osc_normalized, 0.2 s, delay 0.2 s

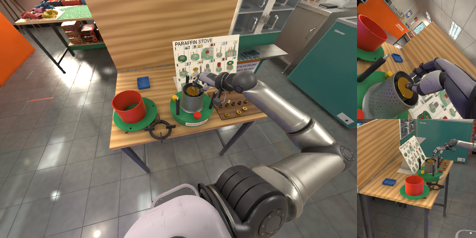R 471 -263 202, 40 16 -90, 84 32 43, 12, tips 12 27 105, 19 51 105, 5 52 106, -8 34 55. Base. Head -22 55. Camera 117 -30 560, 53 -21 -82, -38 -93 0

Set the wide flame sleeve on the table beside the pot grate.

[-0.001, -0.002, -0.012, 0.000, 0.000, 0.000, 0.70, 0.000, 0.000, 0.000, 0.000, 0.000, 0.000, 0.000, 0.000, 0.000, 0.000, 0.000, 0.000, 0.000, 0.000, 0.000, 0.000, 0.000]
